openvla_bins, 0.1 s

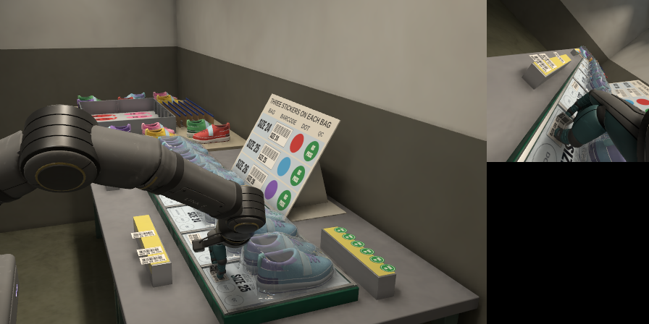R -50 210 956, -4 92 39, -31 -39 87, 10, tips 13 23 104, 13 56 105, 5 36 63. Base. Camera 505, 1 -95 -30

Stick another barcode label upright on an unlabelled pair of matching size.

128 128 128 128 128 128 50 127 127 128 127 135 128 128 128 128 128 128 128
